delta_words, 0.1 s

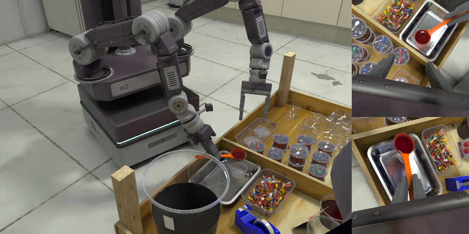R 120 764 901, 50 86 -7, 53 -38 -76, 13. L 276 700 1046, -13 89 -43, -96 0 29, 77. Camera 903, -2 55 84, 100 3 0

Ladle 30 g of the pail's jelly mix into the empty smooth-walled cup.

R left 2 down 15 away 3 tipaway 2 cw 3 close 13 L right 0
